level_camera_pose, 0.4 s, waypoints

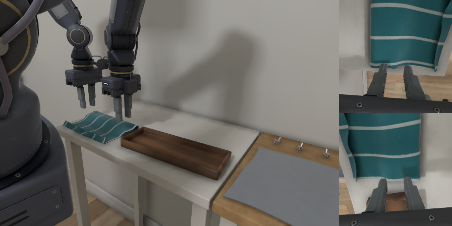R -134 235 615, -1 100 1, 58 0 81, 26. L -281 235 721, 0 100 0, -58 0 -81, 26. Camera 296, 1 34 94, 100 -3 0
R466559404499600501558500581026 L430559430500600500442500419026

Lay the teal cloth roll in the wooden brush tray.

R466568405500600500558500581026 L430568431
